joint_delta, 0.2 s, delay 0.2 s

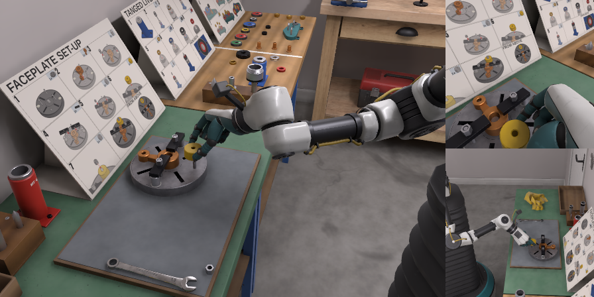R joints -10 35 108 -10 -67 117, 439 -478 94, 62 5 -78, 7 -100 -1, 22, tips 16 21 124, 15 72 125, 7 45 63, -10 43 56, -22 42 51. Torso joints 428. Base. Camera 520 268 633, -15 -80 -58, -98 19 0

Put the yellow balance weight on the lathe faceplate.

R500489486490515499485t501517496i501484496r500499500l500500500 B500500500
